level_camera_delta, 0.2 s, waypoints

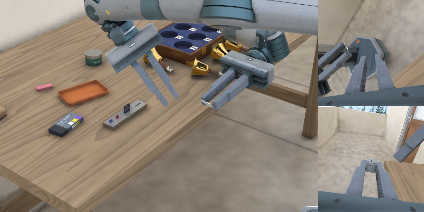R 118 641 1061, -67 21 -71, -73 0 68, 23. L 17 634 1070, 56 80 -22, -82 50 -27, 20. Camera 808, 0 52 85, 100 1 0

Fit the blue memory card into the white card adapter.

R500500500500500500477 L473514522499520512500
